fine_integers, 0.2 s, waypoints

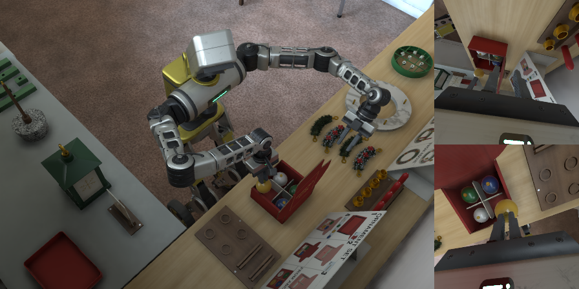R 415 -77 1004, 20 -4 -98, -17 -99 0, 10. L 548 209 1067, 0 -57 -82, 100 1 0, 30. Base. Camera 795 -673 2299, -39 38 -84, 70 71 -1
41519,-7726,100411,30928,-2606,3217,1013,54828,20885,106750,18661,18828,-5894,3028,0,0,0

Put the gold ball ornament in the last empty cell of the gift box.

41943,-5225,99183,30981,-2603,3293,713,54803,20848,106773,18657,18822,-5897,3028,-1,0,0
